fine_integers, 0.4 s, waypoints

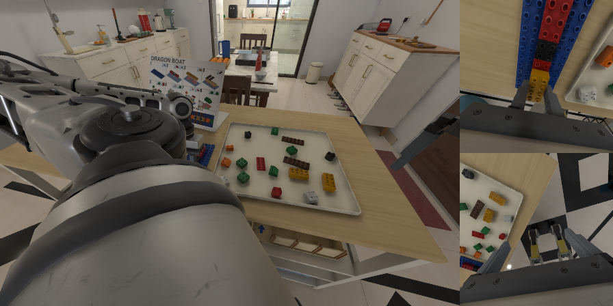R 402 25 263, 0 0 -100, 0 -100 0, 110. L 113 437 49, -13 -16 -98, 77 -63 0, 31. Base. Head 62 44. Camera 78 70 449, 34 63 -70, 88 -47 0
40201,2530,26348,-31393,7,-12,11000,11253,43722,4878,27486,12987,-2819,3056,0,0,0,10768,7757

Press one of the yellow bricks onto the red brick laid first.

40247,2665,26312,-31414,3,5,11000,11302,43810,4762,27429,12949,-2857,2060,4,-2,-6,10742,7754
